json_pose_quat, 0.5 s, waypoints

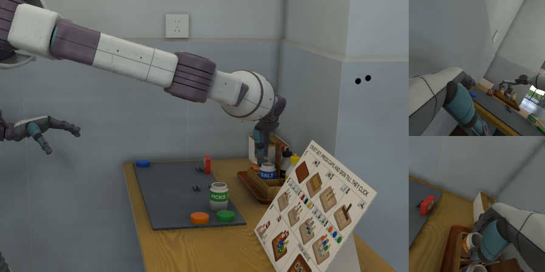R 863 -366 92, 3 3 -100, 79 61 5, 39, tips 21 25 153, 34 82 155, 9 85 155. L 372 115 136, 35 -85 -38, -92 -25 -29, 119, tips 21 14 152, 30 -130 154, 6 -130 154. Base. Camera -662 -1641 672, 68 69 -25, 72 -69 2
{"right": {"position": [0.863, -0.366, 0.092], "rotation": [0.008, 0.440, 0.898, 0.021], "gripper": 0.039, "thumb": [0.021, 0.025, 0.153], "index": [0.034, 0.082, 0.155], "middle": [0.009, 0.085, 0.155]}, "left": {"position": [0.372, 0.115, 0.136], "rotation": [0.232, 0.610, -0.566, 0.504], "gripper": 0.119, "thumb": [0.021, 0.014, 0.152], "index": [0.030, -0.130, 0.154], "middle": [0.006, -0.130, 0.154]}, "base": [0.000, 0.000, 0.000]}

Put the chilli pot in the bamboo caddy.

{"right": {"position": [0.821, -0.380, 0.132], "gripper": 0.056, "thumb": [0.021, 0.016, 0.153], "index": [0.034, 0.096, 0.155], "middle": [0.009, 0.096, 0.155]}, "left": {"position": [0.371, 0.114, 0.136], "rotation": [0.232, 0.606, -0.572, 0.502]}, "base": [0.000, 0.000, 0.001]}
